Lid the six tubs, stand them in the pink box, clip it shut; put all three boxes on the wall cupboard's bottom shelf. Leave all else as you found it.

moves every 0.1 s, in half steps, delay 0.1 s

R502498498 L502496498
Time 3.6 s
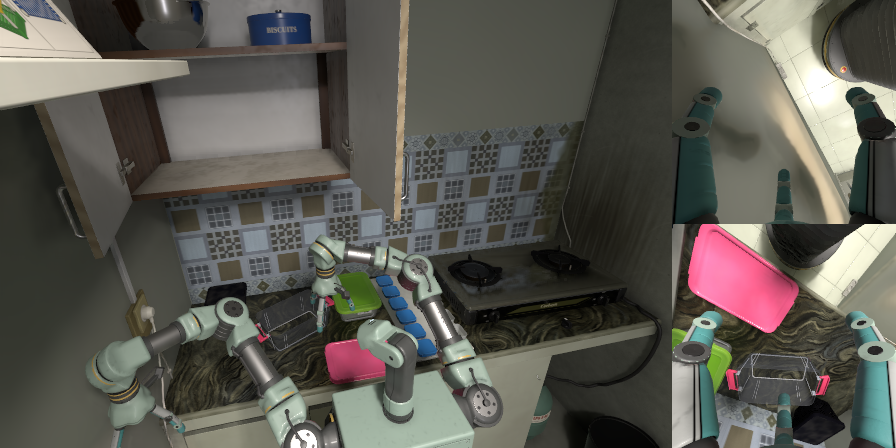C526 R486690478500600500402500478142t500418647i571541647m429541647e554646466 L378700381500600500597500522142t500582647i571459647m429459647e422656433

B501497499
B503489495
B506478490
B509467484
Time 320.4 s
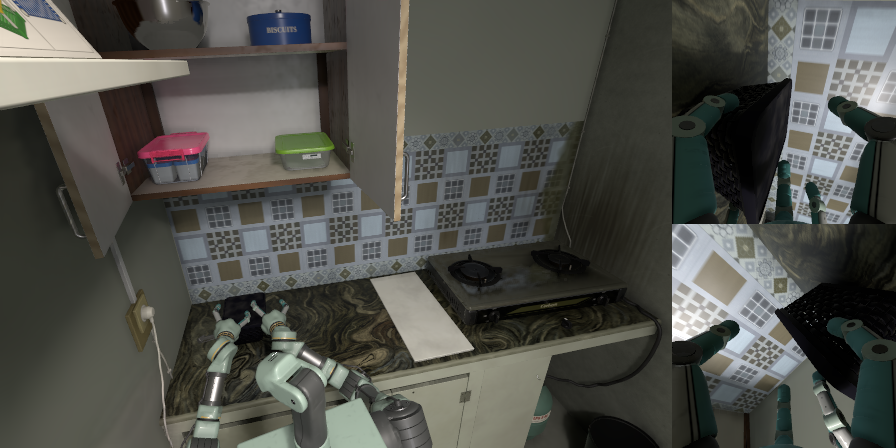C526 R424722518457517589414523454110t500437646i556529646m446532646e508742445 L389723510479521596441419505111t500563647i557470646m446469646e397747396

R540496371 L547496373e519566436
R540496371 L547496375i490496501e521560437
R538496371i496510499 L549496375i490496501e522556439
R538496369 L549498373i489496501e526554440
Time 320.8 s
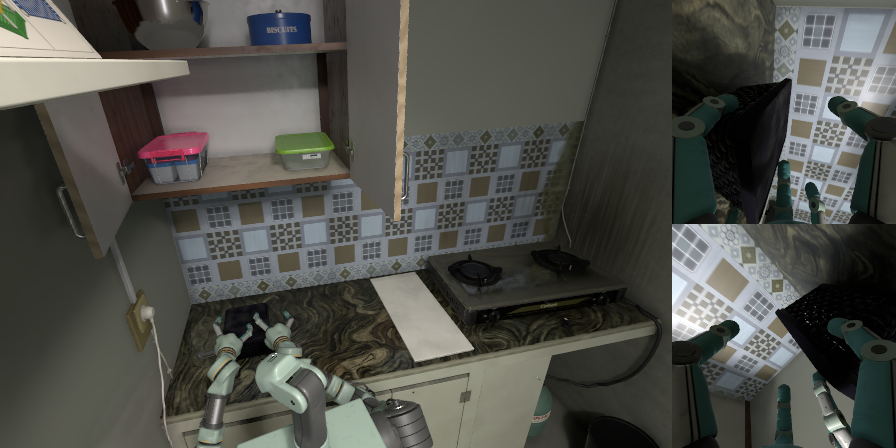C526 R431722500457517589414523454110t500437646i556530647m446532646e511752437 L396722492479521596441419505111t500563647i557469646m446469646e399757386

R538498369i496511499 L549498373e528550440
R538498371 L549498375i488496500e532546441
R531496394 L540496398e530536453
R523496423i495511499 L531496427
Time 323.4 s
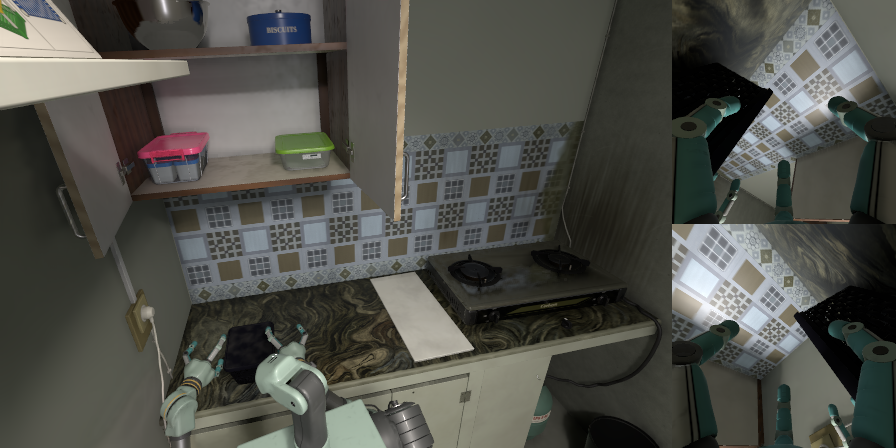C526 R444719482458507591413524458110t500437646i554532646m446532646e519763426 L387719471506507600403476507109t500563647i554469647m446469646e395767366

R471496523 L526496534
R480494506 L522494514
R488490498 L516492503
R494482497 L510482500i500497500
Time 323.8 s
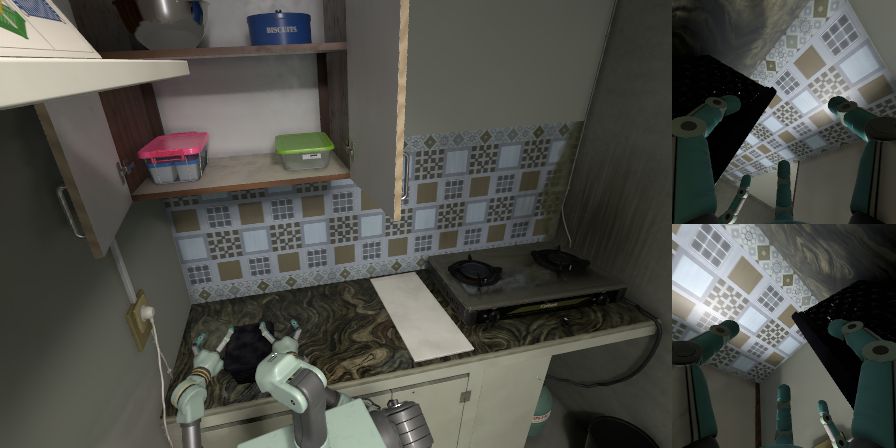C526 R438719488459507591412524458110t500437646i556530646m446532646e515761429 L390719479506507600403476508109t500563647i555471647m446469646e399766373

R496472497 L506472499
R498454498i497504501 L504454499
R499438496 L504436499i498495500e484472538
R504412493i497505501 L507412495i497494500e477458553
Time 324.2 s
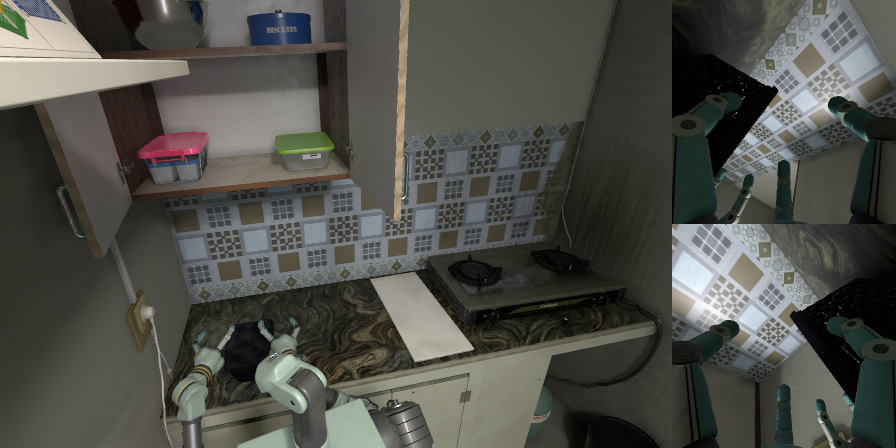C526 R438716488459507591412525458110t500437646i557528646m446532646e513759430 L391716479506507600403475507110t500563647i557472646m446469646e398764375

R507390487i497506500e439454529 L513388488e473446564
R517376475i496506500 L521374474500500498500i497493500e471438566
R527372458500498502500i496507500 L533372456500498498500i496493500e471434564
R533382447500496502500i496508500 L539380445i496492500e475438556
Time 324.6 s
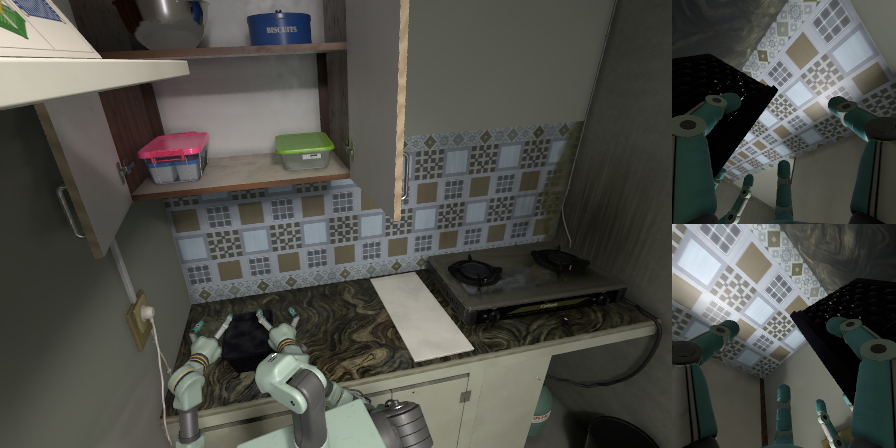C526 R438703487459507591412525458110t500437646i556528647m446532646e505754433 L392703478506507600403475507110t500563647i557472646m446469646e394758382

R535394446i496508500 L542394441500498498500i496492500
R530416453502496502500i496509499 L536416450500498498500i495491500
R521438463i496510499 L530436463i495491500
R513460476 L523458476i495491500
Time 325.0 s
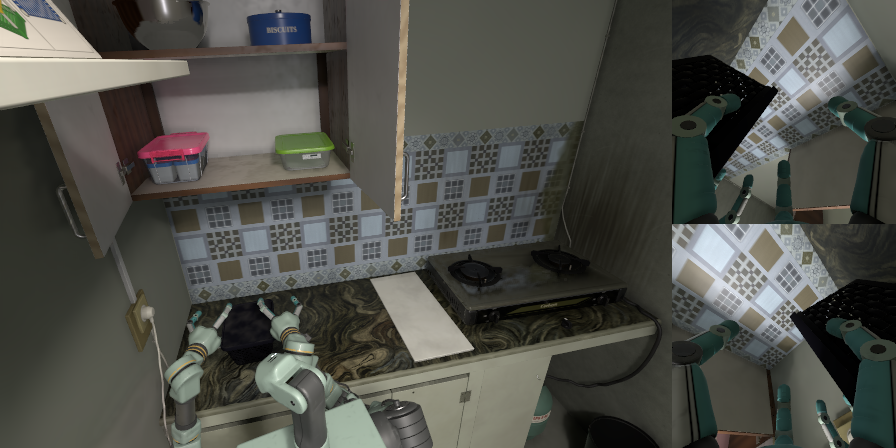C526 R443687480458507590413525457109t500437646i555528647m446532646e493747433 L396687470504507600403475506110t500563647i556471647m446469646e390748390

Ri497510500 Li496490500
Ri497511500
hold
Li496489499
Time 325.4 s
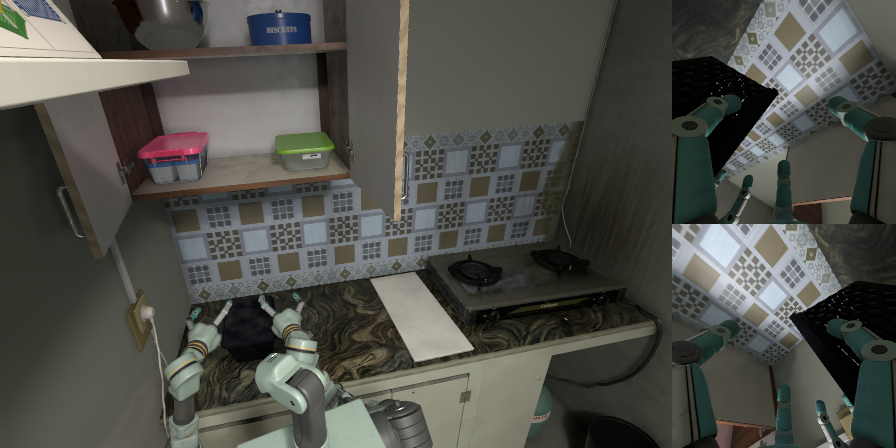C526 R445682478458507590413526457110t500437646i555530647m446532646e489744433 L398682467503507600403474505109t500563647i555471647m446469646e388744392

R499496494499498504500i495511499
Li496488499
Ri495512499
hold
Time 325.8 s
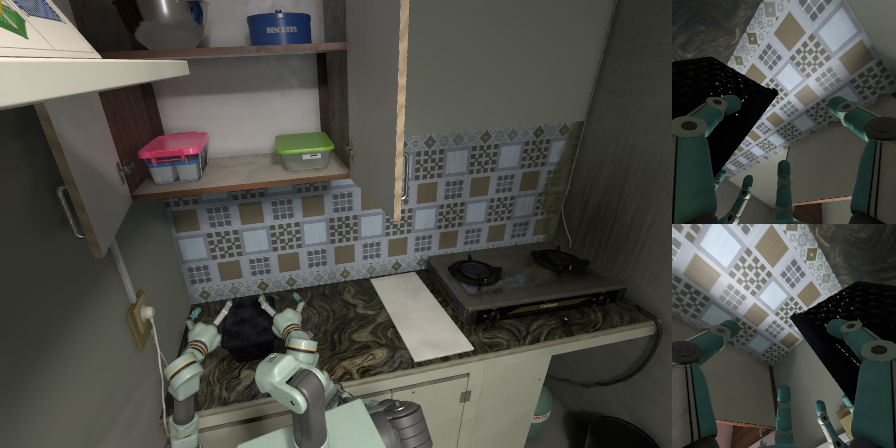C526 R445682477458507590413526457110t500437646i555530647m446532646e488744432 L398682467503507600404474505109t500563647i555470647m446469646e388744392

Li496488499
R497492495 L511492498
R497482495i496512499e504488501 L511484498i496487499e512494502
R497470495e504474501 L511470498e512480502
R497456495i497513499e506460501 L511456498e512466502
